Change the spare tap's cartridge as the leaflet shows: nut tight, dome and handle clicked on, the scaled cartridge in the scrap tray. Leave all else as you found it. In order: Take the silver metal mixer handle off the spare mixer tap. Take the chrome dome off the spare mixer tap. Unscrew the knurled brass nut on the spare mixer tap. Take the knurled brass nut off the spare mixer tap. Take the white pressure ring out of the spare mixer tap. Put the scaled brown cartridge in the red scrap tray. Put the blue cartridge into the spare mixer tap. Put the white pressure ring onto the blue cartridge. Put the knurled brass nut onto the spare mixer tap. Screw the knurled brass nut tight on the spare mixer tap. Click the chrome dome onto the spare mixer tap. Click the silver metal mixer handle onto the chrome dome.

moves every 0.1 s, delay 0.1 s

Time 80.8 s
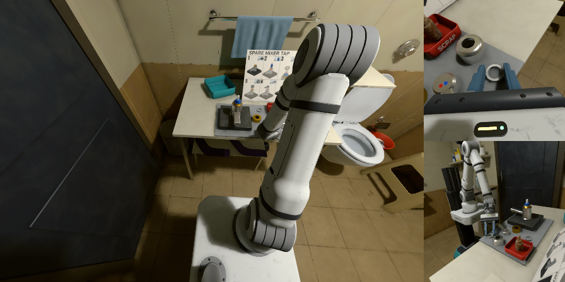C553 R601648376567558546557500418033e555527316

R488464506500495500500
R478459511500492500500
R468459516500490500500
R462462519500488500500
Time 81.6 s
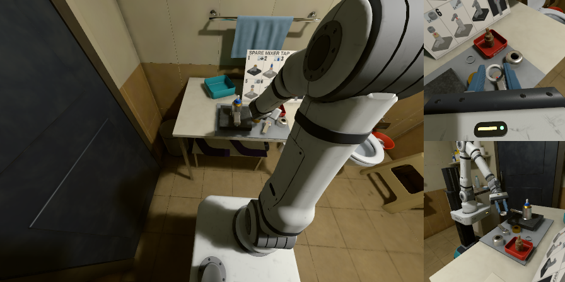C553 R576618389552558563578499437033e544515291

R452475523500486501500
R452477524501486500500
R452480524501486500500
R452483523500487501500
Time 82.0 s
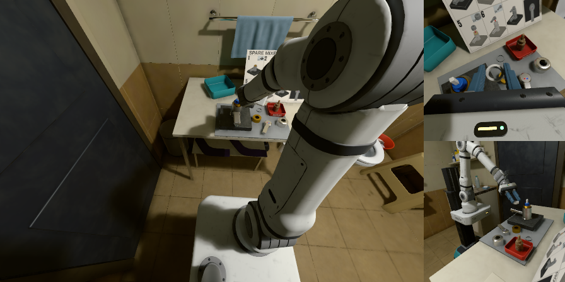C553 R556608399538558572589500454033e541514286

R459490519500489500500
R468498515500491500500
R481509510500494500500
R491517505
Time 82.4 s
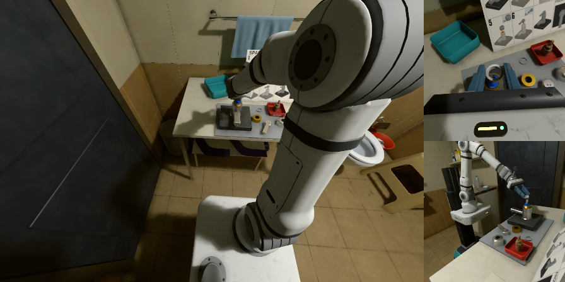C553 R539605406526558577595500468033e538514288

R497520501
R499517500
R501510500
R501503500
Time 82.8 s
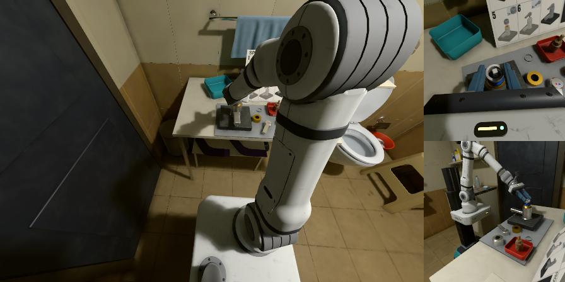C553 R538613407525558577595500469033e536516293

hold
hold
hold
R500502499
R500504499
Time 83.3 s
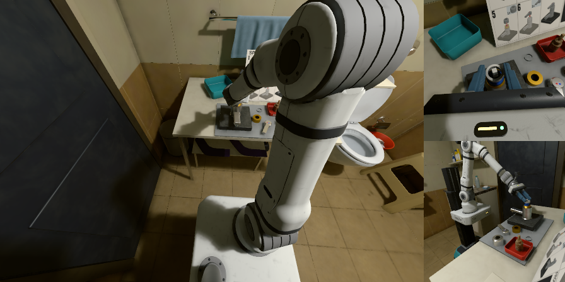C553 R538613407525558577595500469033e536516294

R501505499
R501505500
R500504500
R500504500
